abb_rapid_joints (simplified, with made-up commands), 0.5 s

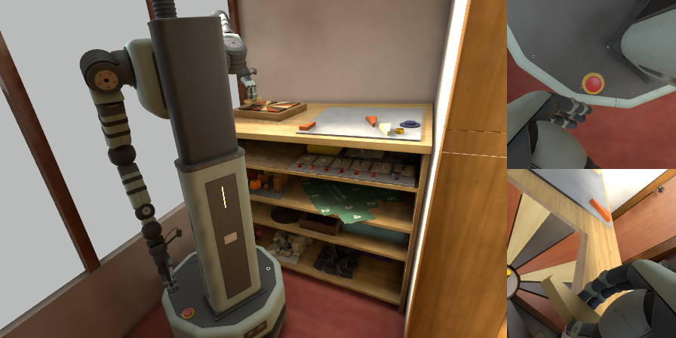R joints 123 15 -37 81 -18 -77 165, 381 -469 900, -1 -1 -100, -99 14 1, 20, tips 12 23 105, 20 54 105, 5 57 105, -9 36 47. L joints 25 3 6 56 4 0 -5, -79 202 419, -92 0 -38, -38 -1 92, 81, tips 13 10 103, 18 -89 104, 3 -90 105, -11 -90 102. Torso joints 691. Base. Camera -874 279 1144, 80 -45 -40, -53 -84 -10
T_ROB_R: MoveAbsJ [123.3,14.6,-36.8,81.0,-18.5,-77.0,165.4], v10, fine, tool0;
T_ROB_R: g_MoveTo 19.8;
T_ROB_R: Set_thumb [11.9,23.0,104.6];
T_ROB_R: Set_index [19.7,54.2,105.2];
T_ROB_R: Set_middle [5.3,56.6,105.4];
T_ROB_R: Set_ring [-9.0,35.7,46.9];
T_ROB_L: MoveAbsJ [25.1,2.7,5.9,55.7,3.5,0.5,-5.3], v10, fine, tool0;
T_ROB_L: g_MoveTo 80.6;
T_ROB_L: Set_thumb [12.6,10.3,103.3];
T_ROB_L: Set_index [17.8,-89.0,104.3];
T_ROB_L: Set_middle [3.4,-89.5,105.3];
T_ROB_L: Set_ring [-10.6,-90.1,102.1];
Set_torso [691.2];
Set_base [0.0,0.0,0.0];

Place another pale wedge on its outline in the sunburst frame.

T_ROB_R: MoveAbsJ [120.0,18.6,-28.7,75.5,-7.6,-78.4,162.5], v80, fine, tool0;
T_ROB_R: g_MoveTo 5.4;
T_ROB_R: Set_thumb [12.7,35.9,100.9];
T_ROB_R: Set_index [19.5,49.1,104.3];
T_ROB_R: Set_middle [4.6,50.5,103.4];
T_ROB_R: Set_ring [-9.1,35.8,46.8];
T_ROB_L: MoveAbsJ [25.3,2.7,5.9,56.2,3.5,0.8,-5.3], v10, fine, tool0;
Set_torso [690.2];
Set_base [-0.1,-0.2,0.0];
